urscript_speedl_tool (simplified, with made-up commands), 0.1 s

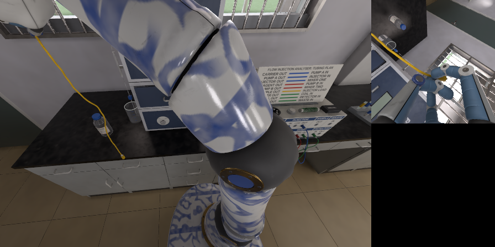R -333 59 339, -67 48 57, -36 -88 31, 14, tips 0 28 103, 8 0 127, -8 0 127. Base. Head -5 47. Camera 748, 0 73 68, 100 0 0

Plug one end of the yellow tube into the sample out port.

speedl(in_tool([0.000, 0.000, 0.000, 0.00, 0.00, 0.00]), a=5)
rq_move(233)
set_thumb([0.000, 0.000, 0.000])
set_index([0.000, 0.000, 0.000])
set_middle([0.000, 0.000, 0.000])
set_base([0.000, 0.000, 0.00])
set_head([0.00, 0.00])
